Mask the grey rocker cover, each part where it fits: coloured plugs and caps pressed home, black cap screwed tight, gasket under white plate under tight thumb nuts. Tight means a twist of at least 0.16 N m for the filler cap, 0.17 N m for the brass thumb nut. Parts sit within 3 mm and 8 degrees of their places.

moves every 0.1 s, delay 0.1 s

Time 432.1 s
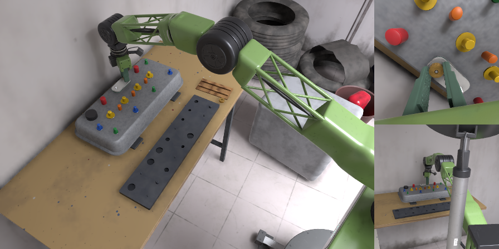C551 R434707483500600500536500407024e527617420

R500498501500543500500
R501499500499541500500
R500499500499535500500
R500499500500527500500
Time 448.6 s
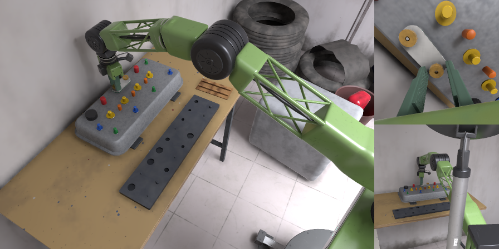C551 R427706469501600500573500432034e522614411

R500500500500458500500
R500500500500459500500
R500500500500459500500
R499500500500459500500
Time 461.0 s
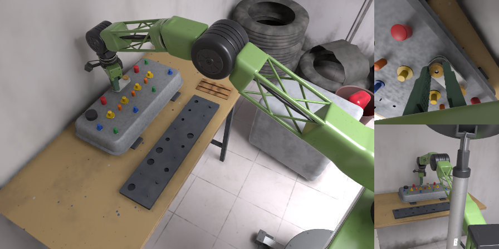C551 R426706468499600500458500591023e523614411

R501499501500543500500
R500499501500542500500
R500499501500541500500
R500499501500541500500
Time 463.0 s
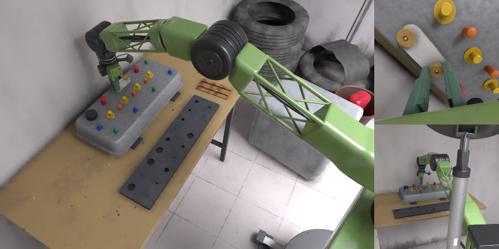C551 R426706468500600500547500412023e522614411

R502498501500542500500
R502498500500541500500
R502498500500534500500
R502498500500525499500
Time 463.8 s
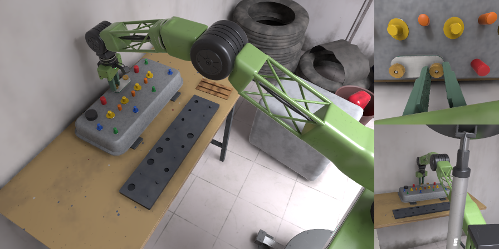C551 R426706468500600500472500404023e522614411

hold
hold
hold
R500500500
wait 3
R500500500500499500510
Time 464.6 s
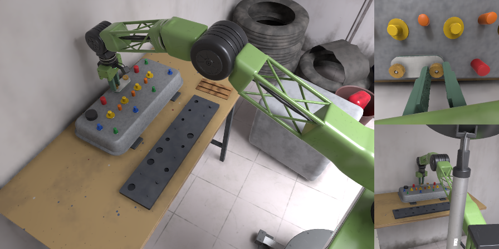C551 R426706468500600500472500404023e522615411

R501499500500491500500
R502498500500480500500
R502498501500470500500
R501500501500463500500
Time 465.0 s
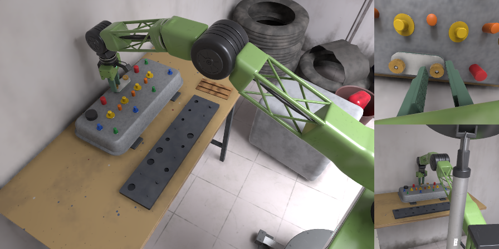C551 R427706468500600500498500400034e523614411

R500501501500459499500
R500500500500459499500
R499500500500459500500
R500500500500459500500
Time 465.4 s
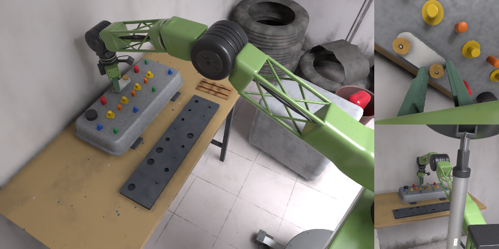C551 R427706469501600500556500417034e522614411

R500500500500458500500
R499500500500458500500
R500499501500459500500
R500500501500459500500
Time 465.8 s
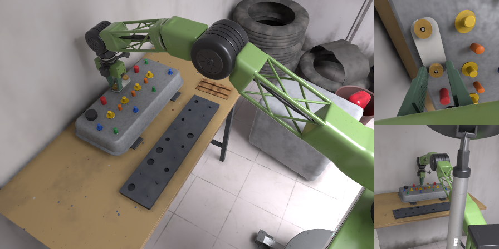C551 R427706469501600501593500464034e522614411

R500500500499459500500
R499500500500459500500
R499501500500459500500
R499500499500458500500
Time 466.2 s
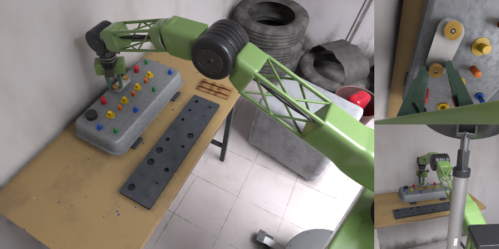C551 R426706469500600501597500524034e522614411

R500500500500458499500
R500500500500459500500
R500500500500459500500
R500500500500459500500
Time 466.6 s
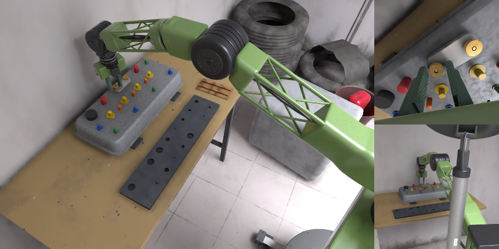C551 R426706469500600501565500576034e523614411

R499500499500459500500
R500500499500459500500
R500500500500458500500
R500500500500458500500
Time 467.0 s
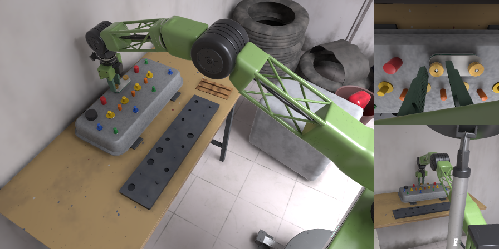C551 R426706468499600501509499600034e523613411

R500501500500459500500
R500499499500459500500
R500500499500459500500
R500500499500459500500
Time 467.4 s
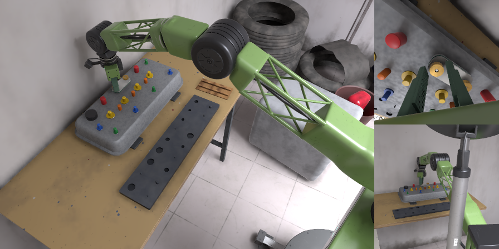C551 R426706468499600500450500587034e523613411

R500500500500459500500
R500500500500458500500
R501500500500458500500
R501500500500459500500
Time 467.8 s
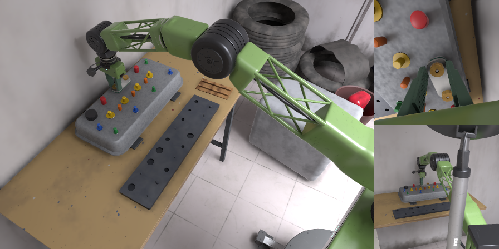C551 R426706468499600499409500542034e523613411

R501500500500459500500
R500501500500460500480
R500500500500466500500
R500500500500475500500
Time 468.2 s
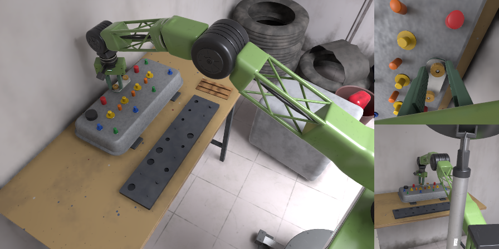C551 R426706468499600499401499487026e523614411

R501500500500486500500
R501499500500497500500
R501499500500509500500
R501499500500520500500
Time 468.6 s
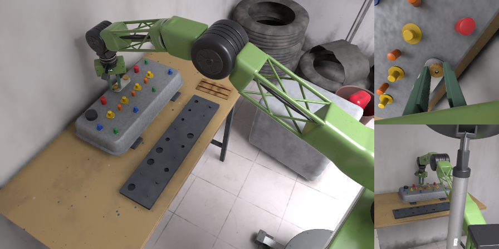C551 R426706468499600499402499479024e523614411

R501499500500531500500
R501499500500538500500
R501499500500541500500
R501499500500543500500
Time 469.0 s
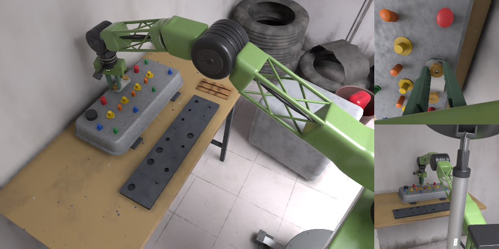C551 R426706468499600499404499529024e523614411

R501499500500543500500
R501499500500543500500
R501499500500543500500
R501499501500543500500
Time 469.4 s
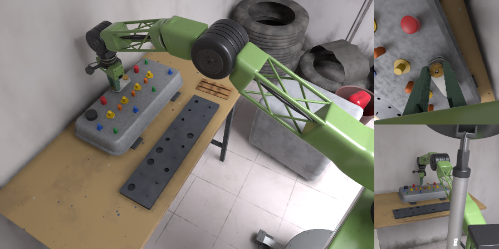C551 R426706468499600500439499579024e523613411

R501499501500542500500
R501499501500542500500
R501499501500543500500
R501499501500543500500
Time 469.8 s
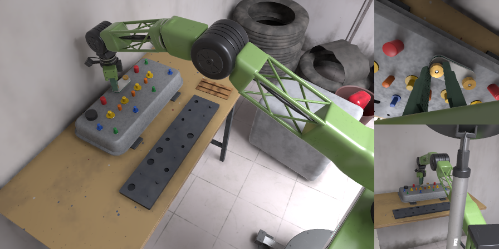C551 R426706468499600501495499600024e522614411

R501499501500543500500
R501499501500543500500
R501499501500543500500
R501499501500543500500
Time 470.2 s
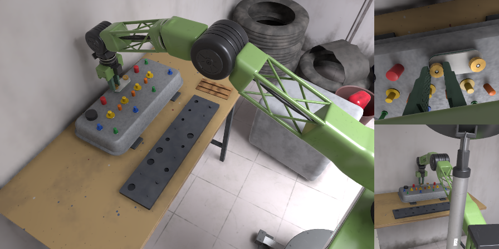C551 R426706469500600501554499584024e522614411

R501499501500543500500
R501499501500543500500
R501499501500542500500
R501499501500542500500
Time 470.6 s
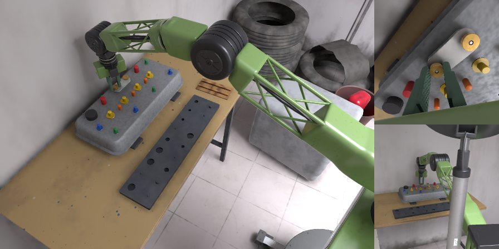C551 R426706469500600501592499538024e522614411

R502499501500543500500
R502499501500543500500
R502499501500543500500
R502499501500543500500
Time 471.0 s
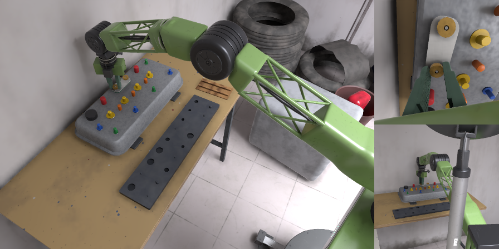C551 R426706469501600501597500478024e522614411

R502499501500543500500
R502499500500543500500
R502499500500543500500
R502499500500543500500
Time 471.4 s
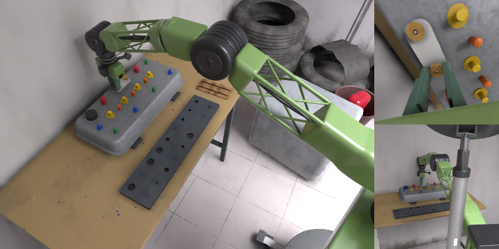C551 R426706469501600500567499425024e522615411

R502499500500542500500
R502498500500542500500
R502498500500543500500
R502498500500542500500
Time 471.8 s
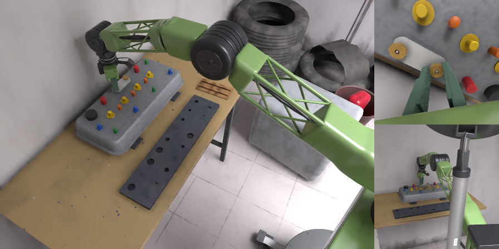C551 R426706468501600500512499401024e522614411

R502498500500535500500
R502498500500527499500
R502498500500516499500
hold
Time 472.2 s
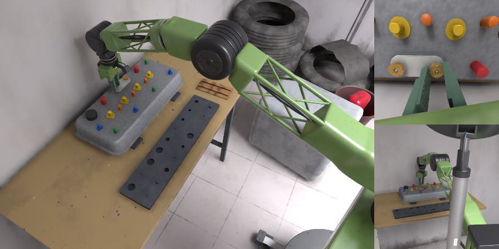C551 R426706468500600499474499404024e522614411

hold
R500500500500500500500
hold
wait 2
R502499501500492500510
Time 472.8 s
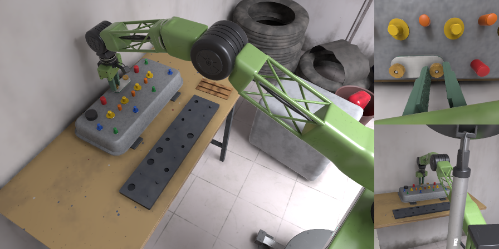C551 R426706468500600499473499404024e522615411

R502498501500481500509
R501498501500470500500
R500500500500463500500
R500501500500460500500
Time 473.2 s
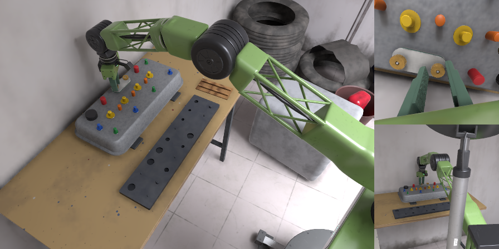C551 R427706469501600500513499401033e523614411

R500500501500459500500
R500500501500458500500
R500500500500458500500
R500500500500459500500
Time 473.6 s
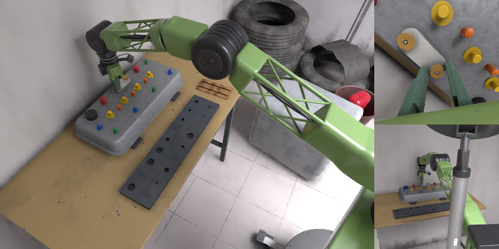C551 R427706469501600500568500427033e522614411

R499500500500459500500
R499500501500459500500
R500500500500459500500
R500500500500459500500
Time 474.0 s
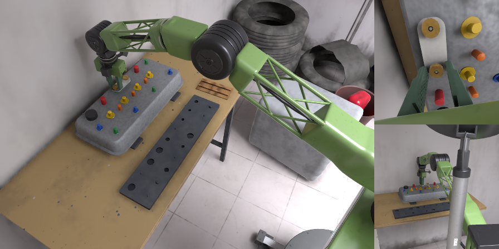C551 R427706469500600501598500479033e522614411

R500500500500459500500
R499500500500458500500
R499500500500458500500
R499500500500459500500
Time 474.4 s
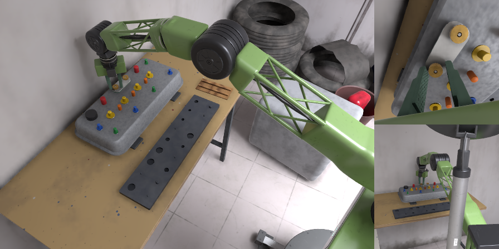C551 R426706469500600501592500539033e522614411

R500500500500459500500
R500500500500459500500
R500500499500459500500
R500500499500459500500
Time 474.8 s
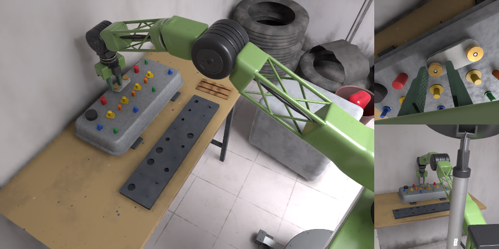C551 R426706469500600501553500585033e523613411

R500500499500458500500
R500500500500458500500
R500500500500459500500
R500500500500459500500
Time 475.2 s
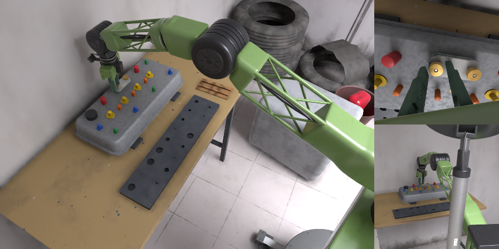C551 R426706469499600500494500600033e523613411

R500500499500459500500
R500500499500459500500
R500500500500459500500
R500500500500458500500
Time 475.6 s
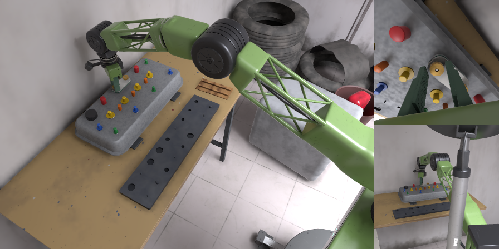C551 R426706468499600500438500578033e523613411

R500500500500458500500
R501500499500459500500
R501500500500459500500
R501500500500459500500
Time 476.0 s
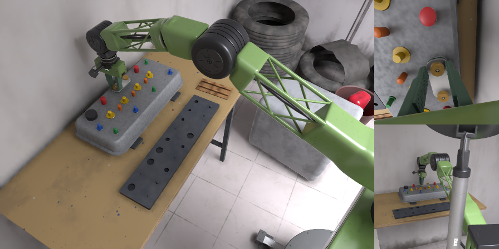C551 R427706468499600499404500528033e523613411

R500500500500460500481
R500500500500466500500
R500500500500475500500
R501500500500486500500
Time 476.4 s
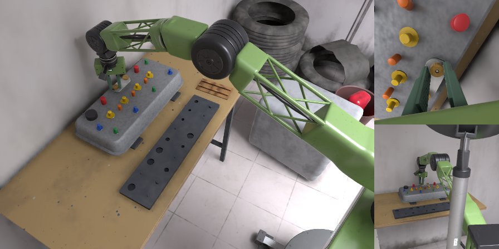C551 R426706468500600499402500479024e522614411

R502499500500497500500
R502499500500509500500
R502499500500520500500
R501499500500530500500
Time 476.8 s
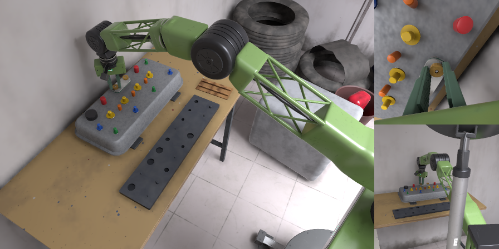C551 R426706468500600499401499488023e523614411

R501499500500538500500
R501499501500542500500
R501499501500543500500
R501499501500543500500
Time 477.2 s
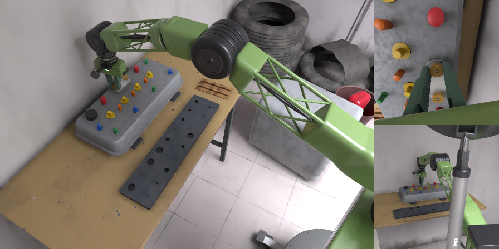C551 R426706468499600500410499544023e523614411

R501499501500543500500
R501499501500543500500
R501499501500543500500
R501499501500543500500
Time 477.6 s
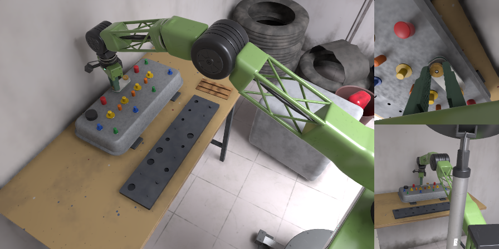C551 R426706468499600500452500588023e523614411

R501499501500542500500
R501499501500542500500
R502499501500543500500
R502499501500543500500
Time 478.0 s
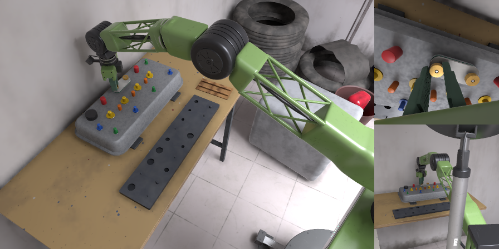C551 R426706468499600501511500599023e522614411

R502499502500543500500
R502499501500543500500
R502499501500543500500
R502499501500543500500
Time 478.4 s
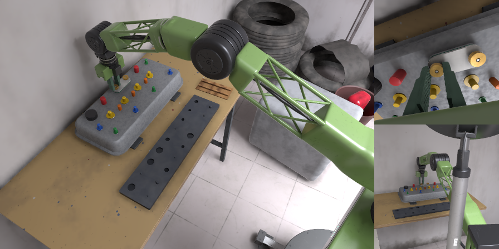C551 R426706469500600501566500575023e522614411

R502499501500543500500
R502499501500543500500
R502499501500543500500
R502499501500543500500
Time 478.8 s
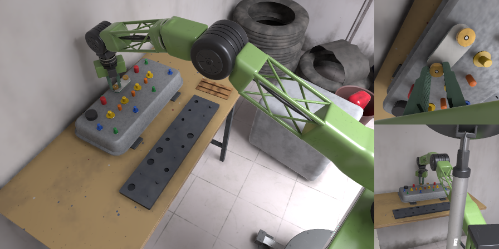C551 R426706469500600501597500523023e522614411

R502499501500542500500
R502499501500542500500
R502499501500543500500
R502499501500543500500
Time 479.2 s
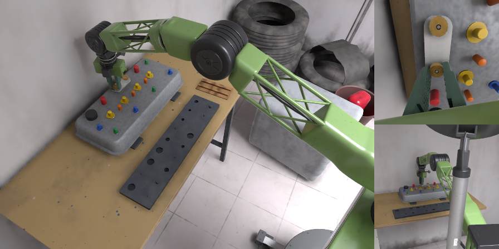C551 R426706469501600501593500463023e522614411

R502499501500543500500
R502499501500543500500
R502499501500543500500
R502499501500543500500
